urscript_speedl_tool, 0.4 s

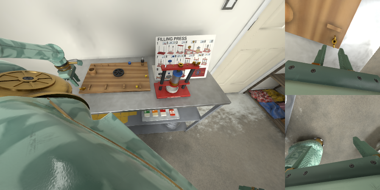R 526 636 -142, 0 100 0, 77 0 -64, 110. L -439 473 439, 0 100 1, 17 1 -99, 34. Base. Head 40 55. Camera 1358, 0 82 58, 100 0 0

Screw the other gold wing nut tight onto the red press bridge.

speedl(in_tool([0.000, 0.000, 0.000, 0.00, 0.00, 0.00]), a=5) # right
rq_move(0) # right
speedl(in_tool([0.011, 0.002, 0.032, 0.00, 0.00, -0.05]), a=5) # left
rq_move(177) # left
set_base([0.000, 0.000, 0.000])
set_head([0.00, 0.00])
